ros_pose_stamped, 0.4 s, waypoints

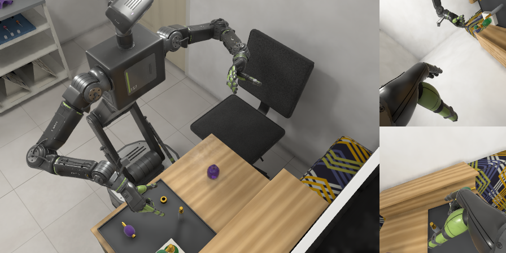R 510 -290 216, 38 70 -60, 87 -49 -1, 72, tips 15 -12 123, 15 105 124, 6 44 74, -10 40 66, -22 39 60. L 479 222 411, 95 -30 6, 30 94 -13, 96, tips 15 12 123, 21 -106 124, 4 -106 125, -13 -107 122, -28 -104 102. Base. Camera 945 -609 1332, -42 45 -79, 72 70 2
right_pose: {position: {x: 0.5097, y: -0.2903, z: 0.2155}, orientation: {x: -0.772, y: -0.451, z: -0.384, w: 0.231}}
right_gripper: {position: 0.0718}
right_thumb: {thumb_x: 0.0151, thumb_y: -0.0123, thumb_z: 0.1230}
right_index: {index_x: 0.0150, index_y: 0.1054, index_z: 0.1236}
right_middle: {middle_x: 0.0059, middle_y: 0.0437, middle_z: 0.0743}
right_ring: {ring_x: -0.0098, ring_y: 0.0401, ring_z: 0.0663}
right_little: {little_x: -0.0215, little_y: 0.0390, little_z: 0.0600}
left_pose: {position: {x: 0.4788, y: 0.2217, z: 0.4108}, orientation: {x: 0.059, y: 0.682, z: -0.156, w: 0.712}}
left_gripper: {position: 0.0960}
left_thumb: {thumb_x: 0.0150, thumb_y: 0.0120, thumb_z: 0.1231}
left_index: {index_x: 0.0211, index_y: -0.1057, index_z: 0.1242}
left_middle: {middle_x: 0.0040, middle_y: -0.1062, middle_z: 0.1253}
left_ring: {ring_x: -0.0125, ring_y: -0.1069, ring_z: 0.1215}
left_little: {little_x: -0.0281, little_y: -0.1044, little_z: 0.1022}
base: {forward: 0.0000, left: 0.0000, turn_left: 0.000}

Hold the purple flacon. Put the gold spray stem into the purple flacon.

right_pose: {position: {x: 0.5098, y: -0.2903, z: 0.2158}, orientation: {x: -0.772, y: -0.451, z: -0.384, w: 0.231}}
right_gripper: {position: 0.0717}
right_thumb: {thumb_x: 0.0149, thumb_y: -0.0120, thumb_z: 0.1231}
right_index: {index_x: 0.0149, index_y: 0.1057, index_z: 0.1242}
right_middle: {middle_x: 0.0063, middle_y: 0.0438, middle_z: 0.0744}
right_ring: {ring_x: -0.0097, ring_y: 0.0402, ring_z: 0.0662}
right_little: {little_x: -0.0206, little_y: 0.0384, little_z: 0.0603}
left_pose: {position: {x: 0.5289, y: 0.2333, z: 0.3209}, orientation: {x: -0.359, y: 0.745, z: -0.397, w: 0.397}}
left_index: {index_x: 0.0211, index_y: -0.1056, index_z: 0.1242}
left_middle: {middle_x: 0.0039, middle_y: -0.1062, middle_z: 0.1253}
left_ring: {ring_x: -0.0126, ring_y: -0.1069, ring_z: 0.1215}
base: {forward: 0.0000, left: -0.0002, turn_left: 0.000}
